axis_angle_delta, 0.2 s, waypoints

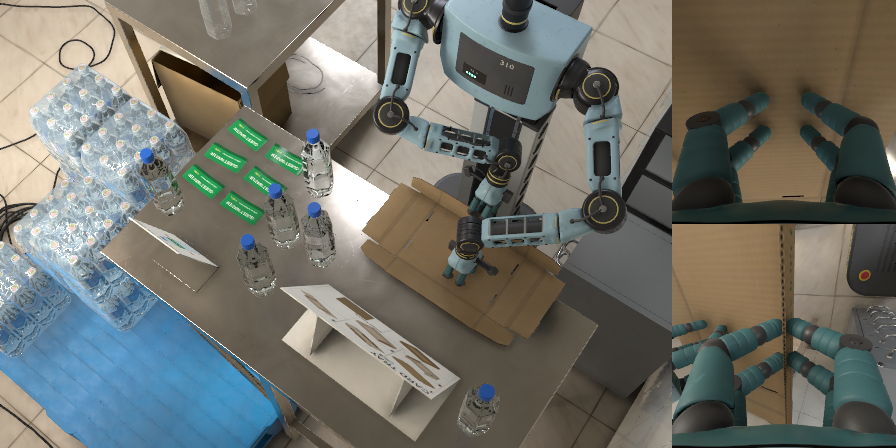R 285 117 57, 36 -2 -93, -93 4 -36, 0, tips 19 -7 124, 19 9 126, -19 10 126, -19 -5 124. L 434 155 19, -1 0 -100, 100 -6 -1, 28, tips 19 23 131, 19 -21 130, -19 -21 130, -19 25 131. Base. Camera 1236 439 1840, -35 -31 -88, -59 81 -5

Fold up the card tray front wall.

right position: 3.0 0.0 0.3; rotation: -0.11 0.99 0.01 1.2; gripper: 3.3; thumb: 0.0 -1.7 0.8; index: 0.0 1.7 0.6; middle: 0.0 1.6 0.6; ring: 0.0 -2.2 0.8
left position: 0.0 0.1 -1.0; rotation: 0.92 -0.38 -0.12 0.4; gripper: 3.2; thumb: 0.0 0.0 0.0; index: 0.0 -0.4 0.2; middle: 0.0 -0.3 0.2; ring: 0.0 -0.2 0.0
base: 0.0 0.0 0.0
